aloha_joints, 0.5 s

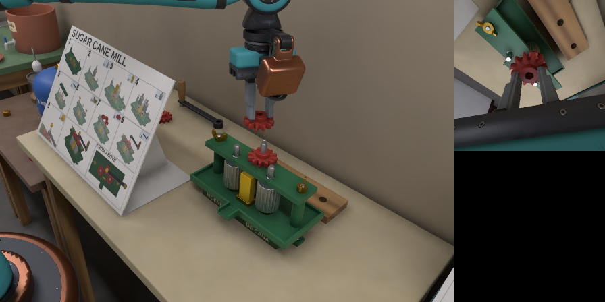R joints 32 8 83 -8 86 78, 633 -391 223, -5 -13 -99, 94 -33 0, 27. Base. Camera 172 -875 591, 51 64 -57, 80 -60 4
[0.557, 0.148, 1.457, -0.136, 1.504, 1.359, 0.24, 0.000, 0.000, 0.000]

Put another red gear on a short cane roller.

[0.668, 0.172, 1.467, -0.131, 1.426, 1.059, 0.00, 0.000, 0.000, 0.000]
